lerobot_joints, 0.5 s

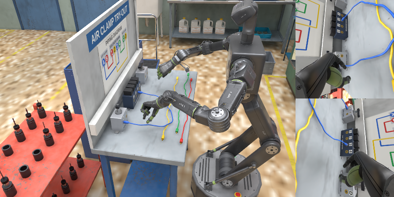R joints 51 45 -61 115 29 -66 2, 530 -165 107, 44 -34 -83, 62 78 1, 14, tips 15 26 124, 15 67 125, 7 43 74, -10 40 66, -21 39 59. L joints 51 69 -62 112 46 -47 -8, 525 323 105, 40 37 -84, -66 75 2, 14, tips 15 -26 124, 15 -67 125, 6 -43 74, -10 -40 66, -22 -39 59. Torso joints 467. Base. Camera 222 1417 996, 21 -81 -55, -97 -23 -4
{"right_j1.pos": 50.6, "right_j2.pos": 45.3, "right_j3.pos": -60.7, "right_j4.pos": 115.4, "right_j5.pos": 29.2, "right_j6.pos": -66.3, "right_j7.pos": 2.1, "right_grip.pos": 14, "right_thumb_x.pos": 14.8, "right_thumb_y.pos": 26.3, "right_thumb_z.pos": 124.1, "right_index_x.pos": 15.1, "right_index_y.pos": 67.0, "right_index_z.pos": 125.4, "right_middle_x.pos": 6.6, "right_middle_y.pos": 43.0, "right_middle_z.pos": 73.8, "right_ring_x.pos": -9.7, "right_ring_y.pos": 40.3, "right_ring_z.pos": 65.8, "right_little_x.pos": -21.3, "right_little_y.pos": 39.2, "right_little_z.pos": 59.3, "left_j1.pos": 51.1, "left_j2.pos": 68.8, "left_j3.pos": -61.6, "left_j4.pos": 111.7, "left_j5.pos": 46.2, "left_j6.pos": -46.9, "left_j7.pos": -8.1, "left_grip.pos": 14, "left_thumb_x.pos": 14.8, "left_thumb_y.pos": -26.4, "left_thumb_z.pos": 124.3, "left_index_x.pos": 15.2, "left_index_y.pos": -67.2, "left_index_z.pos": 125.4, "left_middle_x.pos": 5.9, "left_middle_y.pos": -43.4, "left_middle_z.pos": 74.1, "left_ring_x.pos": -9.9, "left_ring_y.pos": -40.0, "left_ring_z.pos": 66.1, "left_little_x.pos": -21.6, "left_little_y.pos": -39.4, "left_little_z.pos": 59.3, "t1.pos": 466.9, "forward.pos": 0.0, "left.pos": 0.0, "turn_left.pos": 0.0}

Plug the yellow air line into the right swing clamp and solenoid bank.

{"right_j1.pos": 43.7, "right_j2.pos": 53.4, "right_j3.pos": -57.0, "right_j4.pos": 124.4, "right_j5.pos": 20.6, "right_j6.pos": -77.2, "right_j7.pos": 17.7, "right_grip.pos": 15, "right_thumb_x.pos": 14.5, "right_thumb_y.pos": 26.1, "right_thumb_z.pos": 124.1, "right_index_x.pos": 15.3, "right_index_y.pos": 66.6, "right_index_z.pos": 125.9, "right_middle_x.pos": 6.5, "right_middle_y.pos": 42.6, "right_middle_z.pos": 73.7, "right_ring_x.pos": -9.9, "right_ring_y.pos": 40.6, "right_ring_z.pos": 65.8, "right_little_x.pos": -20.7, "right_little_y.pos": 39.2, "right_little_z.pos": 58.6, "left_j1.pos": 47.7, "left_j2.pos": 67.7, "left_j3.pos": -61.9, "left_j4.pos": 122.6, "left_j5.pos": 26.7, "left_j6.pos": -67.6, "left_j7.pos": 22.2, "left_grip.pos": 14, "left_thumb_x.pos": 14.8, "left_thumb_y.pos": -26.5, "left_thumb_z.pos": 124.3, "left_index_x.pos": 14.8, "left_index_y.pos": -66.4, "left_index_z.pos": 125.4, "left_middle_x.pos": 5.7, "left_middle_y.pos": -43.6, "left_middle_z.pos": 74.4, "left_ring_x.pos": -9.9, "left_ring_y.pos": -40.2, "left_ring_z.pos": 65.6, "left_little_x.pos": -21.2, "left_little_y.pos": -39.7, "left_little_z.pos": 58.9, "t1.pos": 466.8, "forward.pos": 0.1, "left.pos": 0.0, "turn_left.pos": 0.0}
